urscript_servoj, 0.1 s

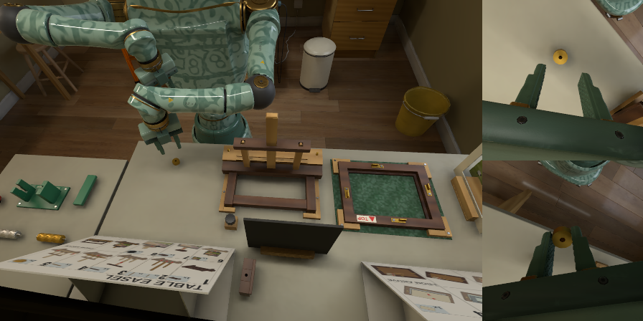R joints 123 25 -99 129 139 -85 84, 301 -47 1027, -12 8 -99, -63 77 13, 23. L joints 87 7 -78 88 123 -122 -30, 458 -27 942, -6 -4 -100, -49 87 0, 44. Torso joints 292. Base. Camera 945 308 1584, -57 -13 -81, -11 99 -8
servoj([2.1519, 0.4334, -1.7346, 2.2540, 2.4194, -1.4877, 1.4695]) # right
rq_move(201) # right
servoj([1.5110, 0.1300, -1.3612, 1.5402, 2.1389, -2.1246, -0.5201]) # left
rq_move(154) # left
set_torso([0.292])
set_base([0.000, 0.000, 0.0000])

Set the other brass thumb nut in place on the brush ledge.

rq_move(255) # right
servoj([1.4949, 0.1299, -1.3610, 1.5365, 2.1188, -2.1177, -0.5292]) # left
